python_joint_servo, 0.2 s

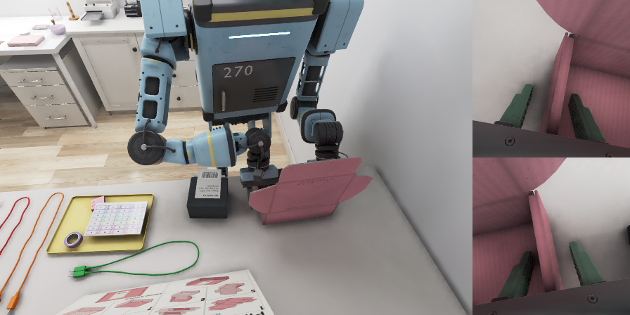R joints 63 21 -87 113 17 -94 90, 406 -42 26, 52 -3 -86, -6 -100 0, 50. L joints 11 0 -13 123 -6 -87 9, 418 177 27, 51 -3 -86, -5 -100 0, 50. Torso joints 481. Base. Camera 787 -212 693, -66 15 -74, 21 98 1
right.servo_j([1.105, 0.370, -1.510, 1.964, 0.305, -1.635, 1.574])
right.gripper.move(0.050)
left.servo_j([0.190, 0.008, -0.234, 2.142, -0.105, -1.520, 0.153])
left.gripper.move(0.050)
torso.move(0.481)
base.move(0.000, 0.000, 0.000)

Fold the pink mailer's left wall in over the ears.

right.servo_j([1.103, 0.369, -1.512, 1.960, 0.302, -1.632, 1.575])
left.servo_j([0.190, 0.008, -0.234, 2.141, -0.104, -1.520, 0.153])
